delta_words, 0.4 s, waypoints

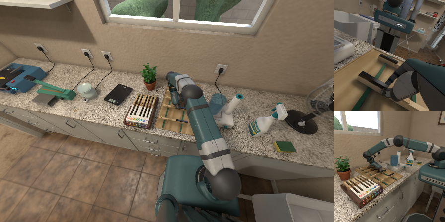R 98 713 522, 37 93 -8, -22 0 -98, 0, tips 16 36 125, 16 60 125, 6 43 74. Base. Head 10 56. Camera 757, 0 83 56, 100 0 0

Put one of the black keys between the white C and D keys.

R up 5 tipaway 0 close 1t500511496i501491497m501500495 B500500500 E496498
